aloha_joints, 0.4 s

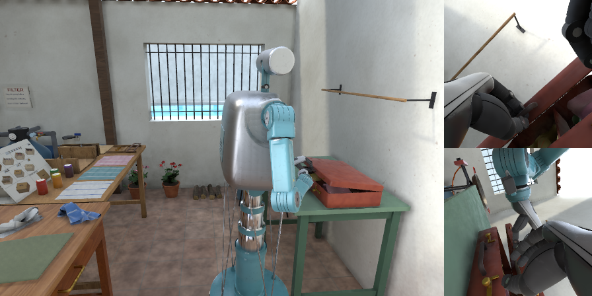R joints 2 25 -54 109 -139 10 120, 314 60 119, 60 45 -66, -1 83 56, 26, tips 15 27 124, 21 67 125, 4 67 125. L joints 45 45 -117 115 -62 -97 119, 381 191 142, 78 0 -62, -62 0 -78, 0, tips 15 -43 123, 21 -52 124, 5 -50 124. Torso joints 399. Base. Camera -255 -1202 682, 8 96 -27, 100 -8 0
[0.784, 0.791, -2.042, 2.010, -1.077, -1.688, 2.075, 0.00, 0.015, -0.043, 0.123, 0.021, -0.052, 0.124, 0.005, -0.050, 0.124, 0.030, 0.435, -0.939, 1.910, -2.421, 0.174, 2.101, 0.27, 0.015, 0.027, 0.124, 0.021, 0.067, 0.125, 0.004, 0.067, 0.125, 0.399, 0.000, 0.000, 0.000]

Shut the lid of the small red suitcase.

[0.761, 0.773, -2.043, 1.968, -1.088, -1.692, 2.089, 0.00, 0.018, -0.055, 0.118, 0.020, -0.044, 0.121, 0.005, -0.046, 0.122, 0.030, 0.437, -0.940, 1.911, -2.421, 0.173, 2.101, 0.27, 0.015, 0.027, 0.124, 0.021, 0.068, 0.126, 0.004, 0.067, 0.125, 0.399, 0.000, 0.000, 0.000]
